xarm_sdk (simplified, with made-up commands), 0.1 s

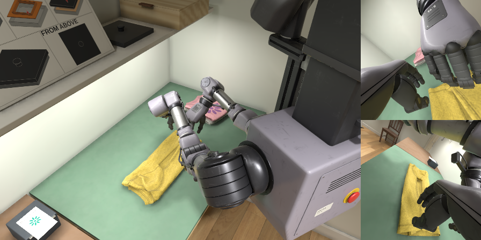R 595 -23 77, -2 9 -100, -22 97 10, 33, tips 15 23 125, 23 71 125, 5 71 125, -13 71 122, -33 72 109. L 691 40 79, 7 -8 -99, -68 73 -11, 31, tips 15 -24 124, 23 -70 125, 5 -70 125, -13 -71 122, -33 -71 110. Base. Camera -287 493 938, 71 -35 -61, -44 -90 1
right.set_servo_cartesian([595.1, -23.5, 77.1, 174.5, -0.1, -167.2])
right.set_gripper_position(291)
right.move_thumb(15.4, 23.0, 124.7)
right.move_index(22.6, 71.0, 125.3)
right.move_middle(5.0, 70.9, 125.2)
right.move_ring(-12.9, 70.8, 121.6)
right.move_little(-33.3, 71.8, 109.5)
left.set_servo_cartesian([690.9, 40.2, 79.2, -173.9, 0.0, -137.2])
left.set_gripper_position(275)
left.move_thumb(14.6, -23.9, 123.7)
left.move_index(22.5, -70.0, 125.2)
left.move_middle(5.0, -70.0, 124.8)
left.move_ring(-12.9, -70.9, 121.8)
left.move_little(-33.1, -71.3, 109.7)
base.move(0.0, 0.0, 0.0)

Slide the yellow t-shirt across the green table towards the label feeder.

right.set_servo_cartesian([594.7, -25.9, 68.5, 175.7, 0.0, -167.2])
right.move_thumb(15.3, 22.5, 124.7)
right.move_index(22.7, 70.9, 125.3)
right.move_middle(5.0, 70.7, 125.2)
right.move_ring(-13.0, 70.7, 121.6)
right.move_little(-33.4, 71.6, 109.5)
left.set_servo_cartesian([691.3, 38.3, 69.3, -175.6, 0.0, -137.2])
left.set_gripper_position(278)
left.move_thumb(14.7, -23.7, 123.7)
left.move_index(22.5, -70.1, 125.2)
left.move_middle(5.0, -70.1, 124.8)
left.move_ring(-12.8, -71.0, 121.7)
left.move_little(-32.8, -70.7, 109.7)
base.move(0.2, -0.1, 0.0)
